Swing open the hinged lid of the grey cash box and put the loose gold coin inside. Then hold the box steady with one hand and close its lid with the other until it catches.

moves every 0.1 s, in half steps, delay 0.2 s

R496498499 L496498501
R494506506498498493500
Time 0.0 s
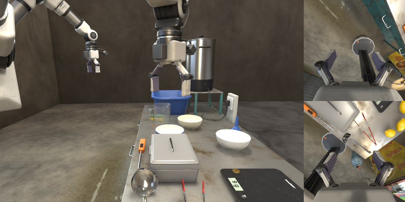C512 R513519361500600500570500428096e475439297 L411511518500600500569500428096e363412473

R488520517493492485500
R484534528490486475500
R479542537487484470500
R477546541488484468500
R477548541486482466500 L498500499
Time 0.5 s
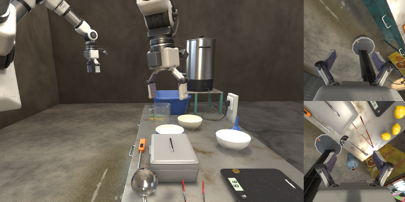C512 R512524365512599495573488433096e475434303 L410511518500600500569500428096e363412473

R480548540486482466500
R480548540488482466500
R478548539488482468500
R476546540488480468500
R477546543488480468500
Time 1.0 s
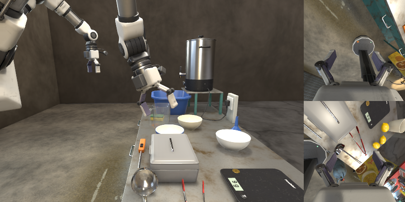C512 R507536375540590486574459447096e476421336 L411511518500600500569500428096e364412473

R477546543488480466500
R479548543488482466500
R479548542488482466500
R479548542486482468500 L496498499
R479548542486480468500
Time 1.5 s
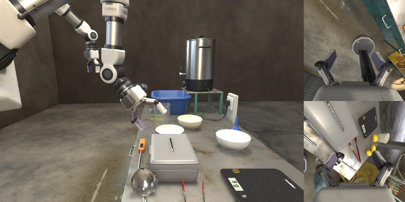C512 R503548385566573484566433465096e470428384 L411511518500600500569500428096e364412473

R479546542488480468500
R478548539488482466500
R480548540486482466500
R480548540486482466500
R480548540486482468500
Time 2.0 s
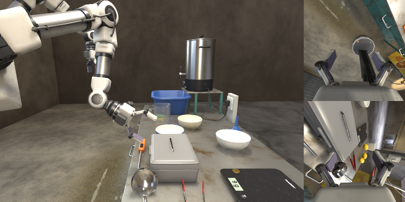C512 R498561396586550489548414483096e455454418 L410511518500600500569500428096e363411473

R480550540486482468500
R488554530490484475500
R499562516494490485500
R505548504498496493500
R505526498
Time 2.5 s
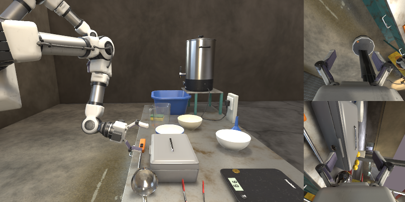C512 R494574406597526498526403499096e448483429 L410511518500600500569500428096e363411473

hold
hold
hold
hold
hold
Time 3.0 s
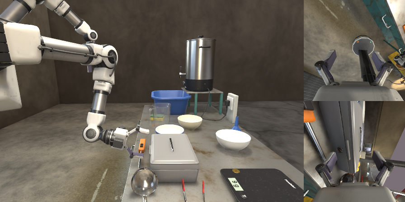C512 R495579406597524498524403500096e451491427 L410511518500600500569500428096e363411473

R499498497
hold
hold
R501498496
R514502496
R528504497
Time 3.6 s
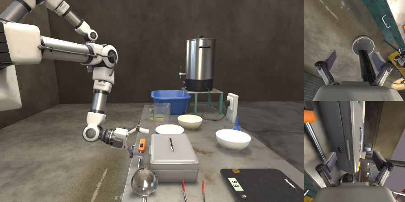C512 R495579406597524498524403500096e451490427 L410511518500600500569500428096e363411473

R530506498
R524504498
hold
R505482498
R522396499
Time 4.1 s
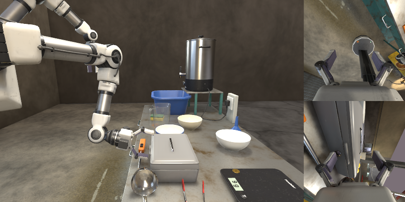C512 R500580406597524498524403500096e457491424 L410511518500600500569500428096e363411473

R540318499
R546340497
R538424494
R525484496
hold
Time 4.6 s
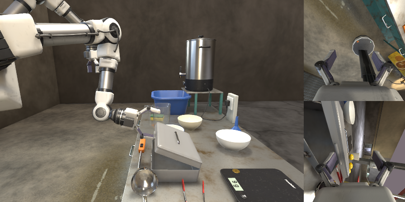C512 R507555406597525499525403500096e457465421 L410511518500600500569500428096e363411473

hold
hold
hold
R516480497501500511500 L497498497
R537464498500500525500
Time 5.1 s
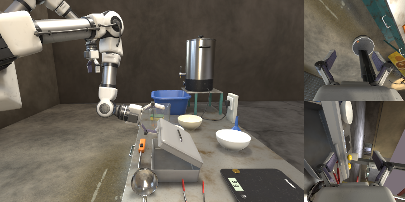C512 R510554405597524498524403500096e459463419 L410511518500600500569500428096e363411473

R556452496500500536500
R565452495501500539500
R572454495501500540500
R575460496500498542500
R577466497502498543500
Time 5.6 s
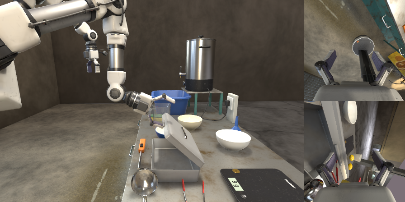C512 R519546405590544498544410499096e466444404 L410511518500600500569500428096e363411473

R579470498502500543500
R579478498501500540500
R579484498501500540500
R575492498501500539500
R570498501500498536500
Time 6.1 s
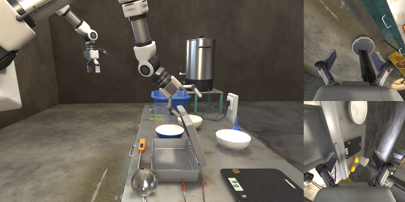C512 R538539405570571498571430499096e477430375 L410511518500600500569500428096e363411473

R568506500501498534500
R568514500501500534500
R559516499502500532500
R544514501502498526500
R525508502501498515500
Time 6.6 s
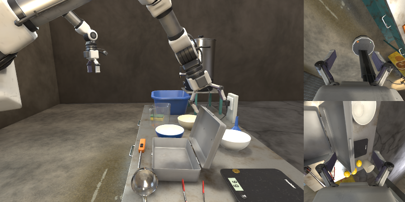C512 R559539404542591498591458498096e486440368 L410511518500600500569500428096e363411473

R506502502500498506500
R496498501
hold
hold
hold
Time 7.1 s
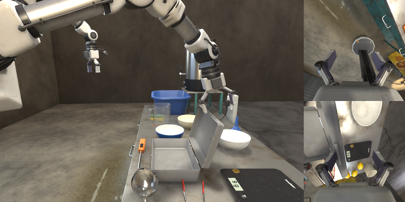C512 R566542404529596499596471499096e490449370 L410511518500600500569500428096e363411473

R496494499500500500460
R498470495502500501460
R501448485506502502460
R520460460513504506460
R539496435521506514482
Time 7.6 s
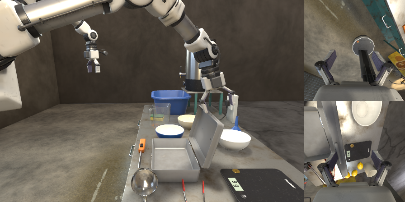C512 R566540404529596500596471499083e490448370 L411511518500600500569500428096e363411473

R549536426529508514500
R548560430535510510500
R540576440534512505500
R532580445535514502500
R524582449536514500500
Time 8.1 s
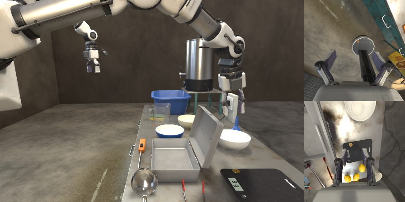C512 R575542391520596517598481489040e496455356 L410511518500600500569500428096e363411473

R519582452536514500500
R504584457533514503500
R486586468532516507500
R465586490525514509500
R456582512518512510500
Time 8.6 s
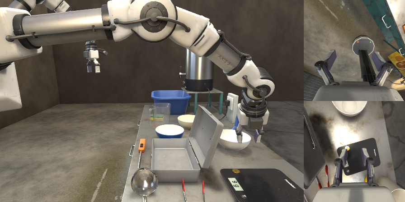C512 R582563378521588542596490473040e501475345 L410511518500600500569500428096e363411473

R469570527
R490554530
R499530521502500501500
hold
R496498501
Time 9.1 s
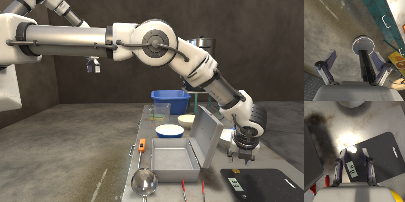C512 R576582380520583552594500465040e502489347 L410511518500600500569500428096e363411473

hold
hold
R496496501
R497500503
R498514512
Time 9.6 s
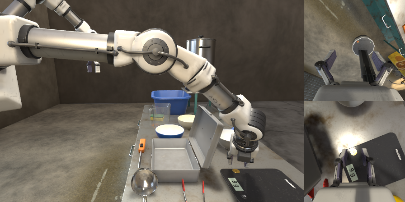C512 R576584381520583552593500465040e502491348 L411511518500600500569500428096e363411473

R498526518
R497530516
R495522509
R493514502
R494508498
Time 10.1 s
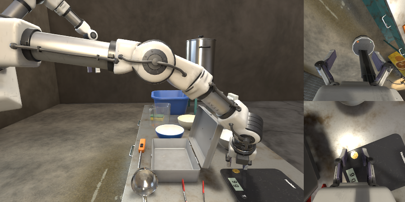C512 R577588384519583552594501465040e501498351 L411511518500600500569500428096e363411473

hold
hold
hold
R496500499498500499490
R496500499498500499490
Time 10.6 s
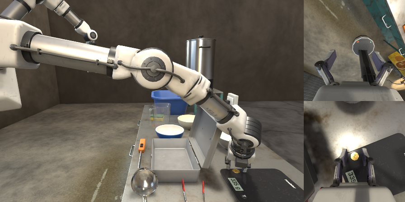C512 R577591385520583553594500465040e500502352 L410511518500600500569500428096e363411473

R494500498500500500490
R496502499501502498496
hold
R496502499498500499500
hold
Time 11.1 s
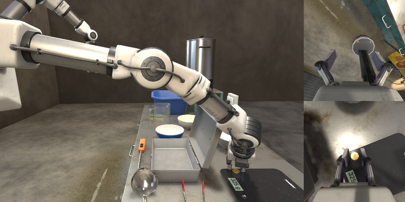C512 R577591385520583553593500464029e500501352 L410511518500600500569500428096e363411473

hold
R498502499500500500492
hold
hold
hold
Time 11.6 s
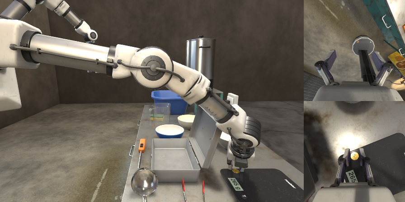C512 R577590385520583552593500464024e500501352 L410511518500600500569500428096e363412473

R496494501
R494482500498500499507
R494464494
R489444482
R486446478
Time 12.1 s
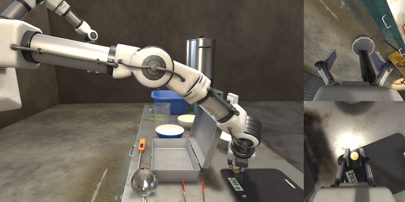C512 R577590385520583552593500464023e501499352 L411511518500600500569500428096e363412473

R487466487
R492488497500500500500
hold
hold
hold
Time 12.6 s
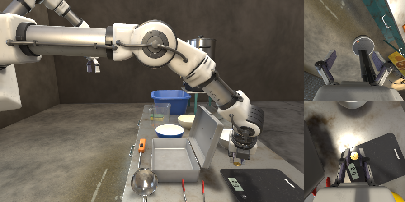C512 R575581381520583552593500464023e502488348 L410511518500600500570500428096e363411473

hold
R492494497
R490492499
hold
hold
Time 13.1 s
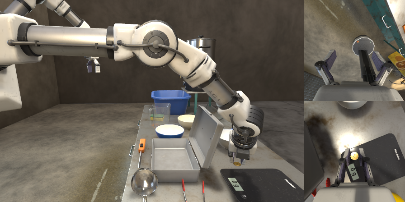C512 R576581382520583552593500464023e502487347 L410511518500600500569500428096e363411473

hold
R484488473497506497500 L512514485492492499460
R470480447493516495500 L528530467483484500460
R456484425488526492500 L544542454475478500460
R450498419484530490500 L549544449473476499460
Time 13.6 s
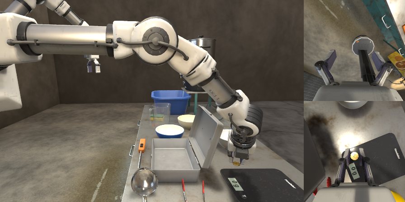C512 R574581380522583551593499463023e502484346 L412512517500600498571499429094e364412473

R452506426484528490500 L545542456475478500476
R458506437487526494500 L536538462477480500500
R464506445487524494500 L533534467479482499500
R468506453489520496500 L526526473482486498500
R473504463491514495500 L518518479486488497500
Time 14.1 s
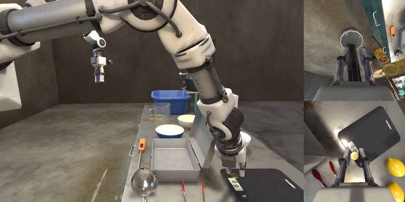C512 R564580363538585536582487444023e499470326 L423522506500598478583487445031e376422475

R480502472495512496500 L514514484490490499500
R483500477495510496500 L512514483492492499500
R481500474495510496500 L512514483492492499500
R481498474495510496500 L513514486492492499500
R479498474495512496500 L514514484490492499500
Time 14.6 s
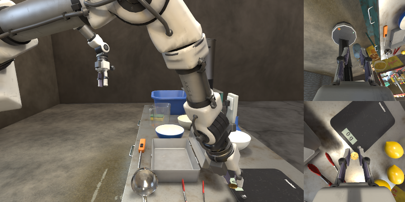C512 R559581354545586524573481435023e497469317 L429528501503594467588481455031e381427476

R466498469489520496500 L527526471484486499500
R449494463484530497500 L540540457475478500500
R436486478478534501500 L552548448470474500500
R429478503477534507500 L554550447468472500500
R427468538475532512500 L554550449468472500500
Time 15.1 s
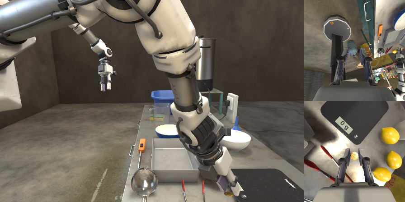C512 R552582347550586511562473426023e494469309 L435534494507590456592477468031e386434478

R427460566475530517500 L555550451468472500500
R429458588481528519500 L556550449468472500500
R435462596487526519500 L554550449469472498500
R439470604496528518500 L553548444469472498500
R442480605504530512500 L553546444469472498500
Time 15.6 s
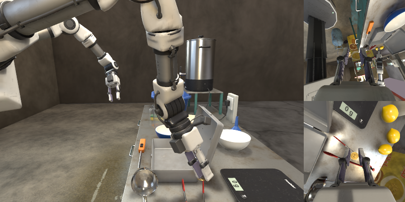C512 R537575354543589484546464419023e496455333 L448545482517577439596474493031e395450479

R448492607514530507500 L555548445468470500500
R456504603525530502500 L554550447468470500500
R464512598531530496500 L554550447468470500500
R471516589532528492500 L554548447470472500500
R474518586535526491500 L555548445470472500500
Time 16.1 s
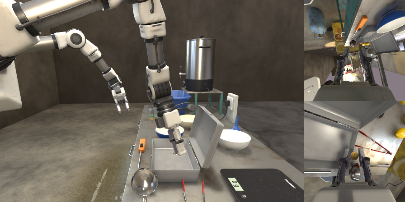C512 R524570379529593476528468409023e490447368 L463558469533560427594477523031e402468478

R476524583534526493500 L556548448469470498500
R476548570530522493500 L556548448469470498500
R481574555521516495500 L556548449468470500500
R487582531513508498500 L556550448470472500500
R494572513 L556554448473474499500
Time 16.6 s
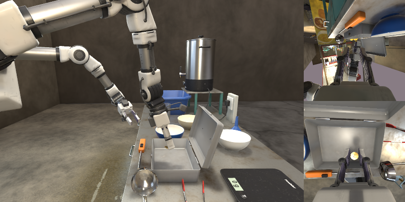C512 R518577402532595495502494400023e484450385 L479571455552538424585488552031e406488474

R495552502 L549550449481480500500
R494532500503500499500 L537544456
R494514500 L520526473
R494504500 L504510489
L496500501501498498500
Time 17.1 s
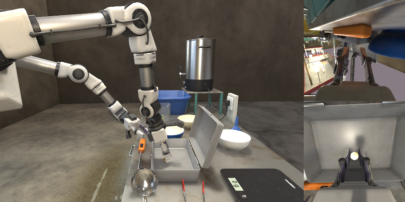C512 R517593406533595499498500400023e485464392 L492584443564525427575501566031e406512466

L496498501
hold
hold
hold
hold
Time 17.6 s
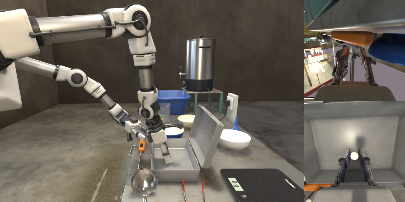C512 R516593406533594499498500400023e486465392 L493586442565524428574500567031e405515464

L492494499
R496500499 L490494499
L492494497
hold
hold
hold
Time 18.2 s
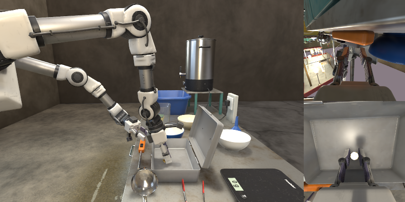C512 R517594406533594499498500400023e486465392 L493585441565524428574500567031e406514465

R496498499500500500515
hold
hold
hold
R490494499500500500522
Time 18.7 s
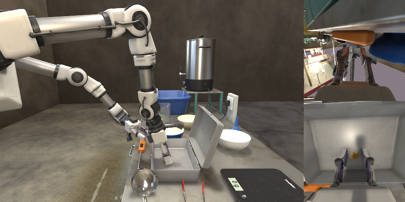C512 R517594406533595499498500400038e486465392 L493585441565524428574500567031e406514465

R477484498
R463482498
R448492499
R443500499
R446504498
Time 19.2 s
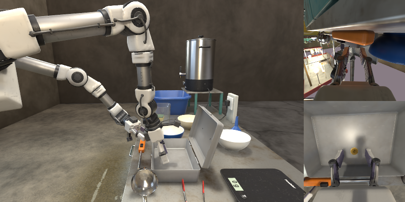C512 R512591406532595500498500400061e484463393 L493585441565524428574500567031e406514465

R456504498
R465504496
R473504497
hold
hold
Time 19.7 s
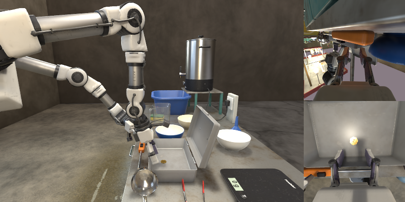C512 R503592406533595500498500400061e480462399 L493585441565524428574500567031e406514465

hold
hold
R504472499
R513442498498500499528
R527416501
R533408503
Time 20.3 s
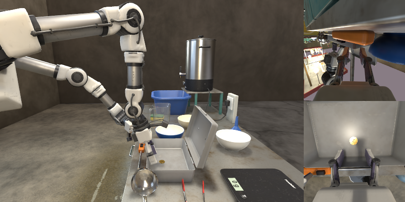C512 R502591406532595499498500400061e479461399 L493585441565524428574500567031e406514465

R540402506500498500500
R544402507
R545404509
R545406509499500502500
R551408507499500504500
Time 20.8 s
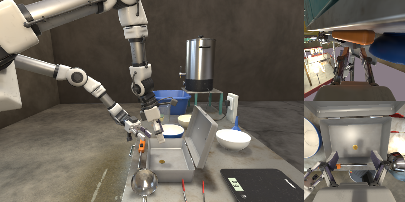C512 R512568407532595500499500400089e478442387 L493585441565524428574500567031e406514465

R556414504497498508500
R567426502498498512500
R580438500499498516500
R587452494500498519500
R588462490500500517500
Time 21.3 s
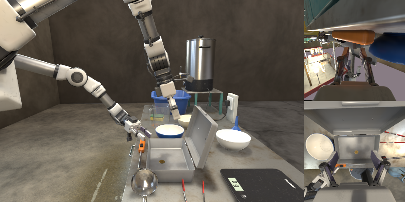C512 R524548409529596499499499400089e478431374 L493585441565524428574500567031e406514465

R575478484502502513500
R558488480502504507500
R531496485
hold
R496498499
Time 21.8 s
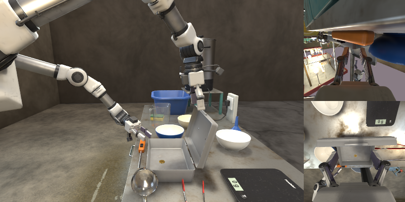C512 R547539406514599500499500400089e486439368 L493585441565524428574500567031e406514465

hold
hold
hold
R498498499
hold
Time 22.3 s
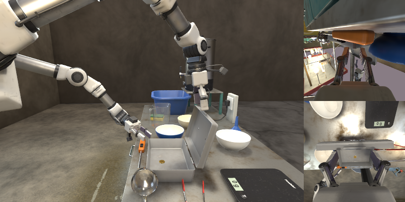C512 R548539405514599500498500400089e486439367 L493585441565524428574500567031e406514465

R497498501
hold
hold
hold
R496508499 L503508491
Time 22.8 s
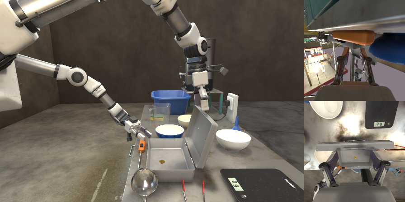C512 R549539405514599500498500400089e486440368 L493585441565524428574500567031e406514465

R499518497 L511518481500500500491
R499520497 L511518481
R499516497 L506510487
hold
L495498496
hold
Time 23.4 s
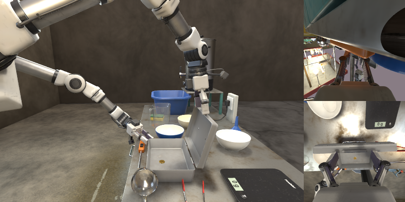C512 R549543405514599500498500400089e487442368 L496589438565524428574500567022e404522461

hold
hold
R496498499500500500467
hold
hold
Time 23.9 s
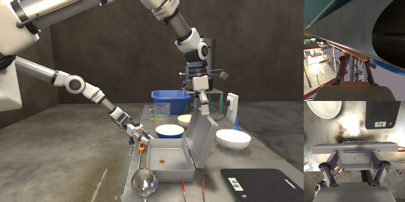C512 R549543405514599500498500400088e488442368 L496589438565524428574500567022e403523461

hold
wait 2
R489498501
R475496500
R455492501
R436490501
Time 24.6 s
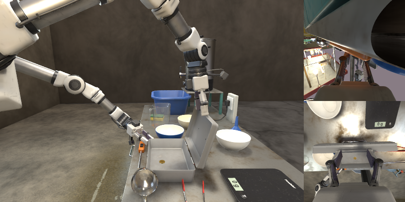C512 R549543405515599500498500400070e487442368 L496589438565524428574500567022e403523461

R421494502
R408500502
R402510502
R398520503
R399532503
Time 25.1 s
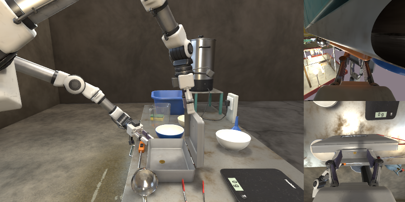C512 R534541405516599500498500400070e482433367 L496589438565524428574500567022e403523461

R403542505
R410552503
R416560503
R425566504 L494498498500500500496
R434572502
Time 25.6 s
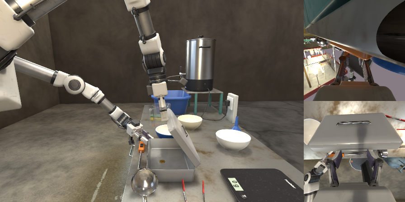C512 R511550406515599500498501400070e476428374 L496589438565524428574500567022e403523461

R444574502
R453576501
R462572500
R469568498 L494496492
R475560498
